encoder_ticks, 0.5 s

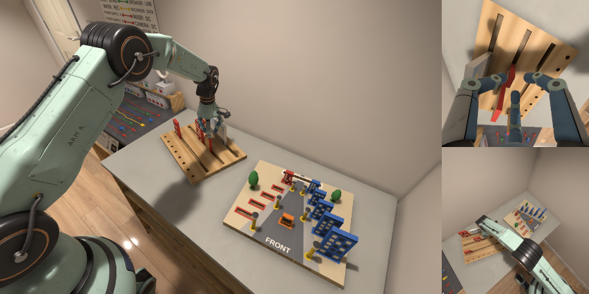R joints -9 48 71 -1 56 -145, 606 99 145, -1 -1 -100, -91 42 0, 34, tips 0 -25 146, 21 13 147, -21 12 147. Torso joints 302. Base. Camera 98 -377 683, 57 47 -67, 62 -79 -3
1943,2593,2850,2031,2686,393,34,0,-25,146,21,13,147,-21,12,147,302,0,0,2048

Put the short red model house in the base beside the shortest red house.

1915,2637,2811,2028,2679,360,34,0,-25,146,21,13,147,-21,12,147,302,0,0,2048
